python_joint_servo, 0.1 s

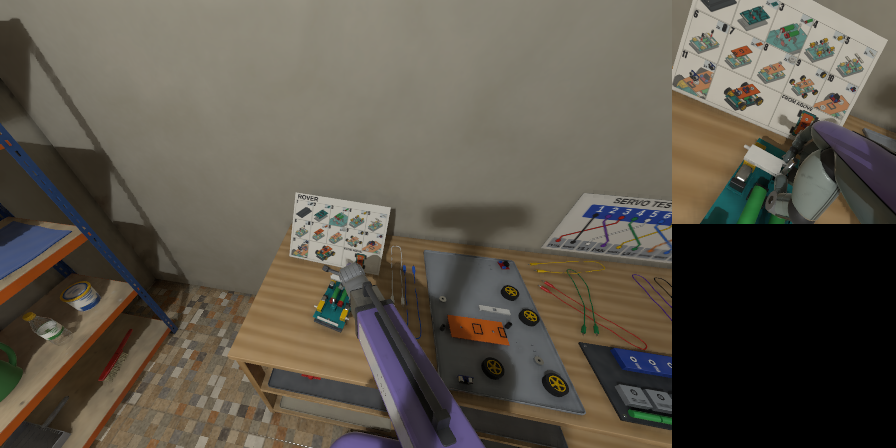R joints -25 76 48 -18 -42 54, 635 252 866, 2 25 -97, 97 -25 -4, 3, tips 18 30 104, 19 61 104, 7 34 79, -8 29 71, -17 31 63. Torso joints 691. Base. Camera 45 186 1680, 75 13 -65, 17 -99 0
arm.servo_j([-0.431, 1.326, 0.048, -0.313, -0.731, 0.939])
arm.gripper.move(0.003)
arm.move_thumb(0.018, 0.030, 0.104)
arm.move_index(0.019, 0.061, 0.104)
arm.move_middle(0.007, 0.034, 0.079)
arm.move_ring(-0.008, 0.029, 0.071)
arm.move_little(-0.017, 0.031, 0.063)
torso.move(0.691)
base.move(0.000, 0.000, 0.000)

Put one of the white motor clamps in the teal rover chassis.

arm.servo_j([-0.432, 1.318, 0.050, -0.316, -0.723, 0.943])
arm.gripper.move(0.001)
arm.move_thumb(0.018, 0.031, 0.103)
arm.move_index(0.019, 0.059, 0.103)
arm.move_middle(0.007, 0.034, 0.078)
arm.move_ring(-0.008, 0.029, 0.070)
arm.move_little(-0.017, 0.032, 0.065)
